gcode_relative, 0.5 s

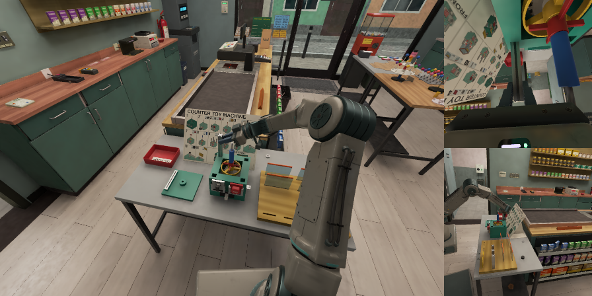R 656 131 211, 21 83 -51, -97 25 0, 19. Base. Head -1 41. Camera 8 148 734, 75 -2 -66, -3 -100 0

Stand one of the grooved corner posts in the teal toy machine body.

G91 G1 X-0.1 Y0.2 Z-12.7 A-0.4 B0.0 C0.0 S0.0
